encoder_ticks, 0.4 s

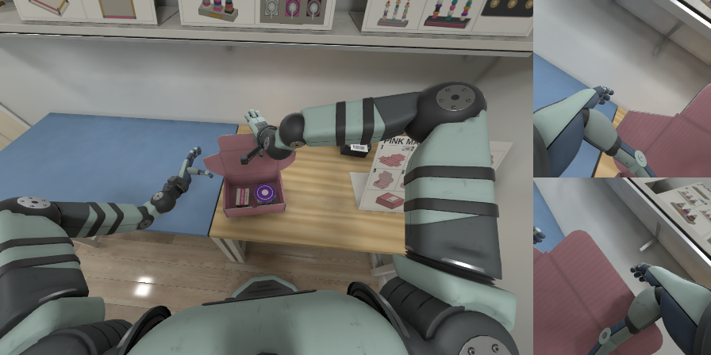R joints 118 21 64 109 44 42 -25, 584 -11 260, 45 12 -89, 85 23 47, 81, tips 13 -31 88, 18 110 89, 3 111 91, -11 111 88. L joints 92 47 28 98 -59 18 -11, 573 166 167, 39 -92 -10, -92 -39 -4, 81, tips 13 31 89, 18 -110 89, 3 -110 90, -11 -111 87. Torso joints 772. Base. Head -6 55. Camera 127 -6 674, 57 -6 -82, -10 -99 0
3390,2288,2775,3290,2544,2522,1769,81,13,-31,88,18,110,89,3,111,91,-11,111,88,3096,2577,2364,3168,1373,2252,1926,81,13,31,89,18,-110,89,3,-110,90,-11,-111,87,772,0,0,2048,1981,2675

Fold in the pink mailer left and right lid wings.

3385,2286,2766,3259,2512,2507,1735,81,13,-31,88,18,110,90,3,111,91,-11,111,88,3056,2549,2409,3146,1363,2308,1979,81,13,32,89,18,-109,90,3,-110,90,-11,-111,88,772,0,0,2048,1981,2675
